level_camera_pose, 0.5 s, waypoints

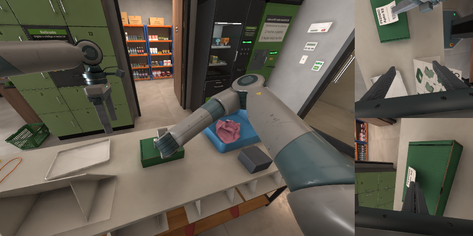R -89 489 479, -21 68 70, 20 73 -65, 0. L -276 297 398, 4 99 -12, 29 -12 -95, 100. Base. Camera 619, 0 56 83, 100 0 0
R478622370479568570520573435000 L431574349504599488529488405100 B500500500

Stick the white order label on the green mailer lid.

R478630367479568570519573435000
